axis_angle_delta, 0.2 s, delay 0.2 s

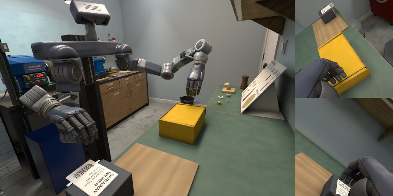R 404 -377 140, 56 2 -83, 83 5 56, 31, tips 15 24 124, 21 70 125, 4 70 125, -12 70 122, -28 73 109. L 552 180 153, -9 17 -98, 0 98 18, 56, tips 15 -11 124, 21 -82 125, 4 -82 125, -13 -82 122, -28 -85 109. Base. Camera 764 -605 388, -51 80 -32, 85 52 -6

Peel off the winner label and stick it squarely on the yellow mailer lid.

right position: -0.2 -5.2 -2.2; rotation: 0.08 -0.74 -0.67 6.0; gripper: 3.1; thumb: 0.0 0.0 0.0; index: 0.0 0.0 0.0; middle: -0.1 0.0 0.0; ring: 0.0 0.0 0.0; little: 0.0 -0.1 0.0
left position: 0.0 0.0 0.0; gripper: 5.6; index: 0.0 0.1 0.0; ring: 0.0 0.0 0.0; little: 0.0 0.0 0.0
base: 0.0 0.0 0.0
